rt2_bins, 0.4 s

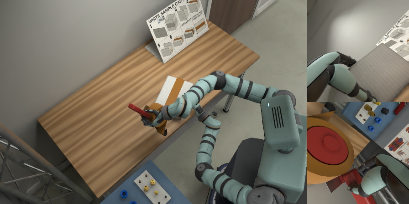R 664 32 298, 91 -27 -32, 4 82 -58, 17, tips 12 24 104, 15 55 106, 3 52 104. L 534 -234 65, 81 -38 -45, -40 19 -90, 78, tips 13 6 105, 18 -85 105, 3 -85 105. Base. Camera 387 535 1419, 21 -45 -87, -93 -36 -4

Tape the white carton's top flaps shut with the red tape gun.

0 128 117 151 174 128 128 249 128 128 128 128 127 127 128 129 129 128 128 128 128 128 128 56 128 128 128 128 128 128 128 128 128 128 128 128
